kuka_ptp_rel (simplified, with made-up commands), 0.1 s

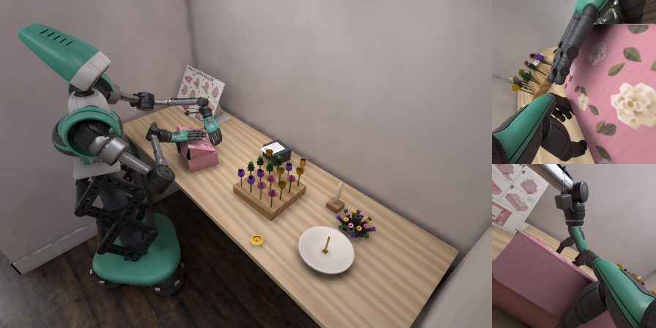R joints 49 30 -85 123 -11 -88 86, 412 20 102, 38 7 -92, 92 4 38, 96, tips 15 -15 122, 27 143 97, 4 156 100, -18 145 97, -38 123 85. L joints 54 22 -49 69 77 -73 -66, 552 54 71, 13 1 -99, 4 100 2, 50, tips 15 -14 124, 22 -80 125, 4 -79 125, -12 -80 122, -28 -82 109. Torso joints 315. Base. Camera 212 -1274 1026, 29 71 -64, 92 -38 -1

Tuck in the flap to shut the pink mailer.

R: SET_index({index_x -0.5, index_y -2.9, index_z 3.4})
R: SET_middle({middle_x 0.0, middle_y -1.7, middle_z 2.2})
R: SET_ring({ring_x 0.4, ring_y -2.7, ring_z 3.2})
R: SET_little({little_x 1.5, little_y -2.0, little_z 2.6})
L: GRIP(50.3)
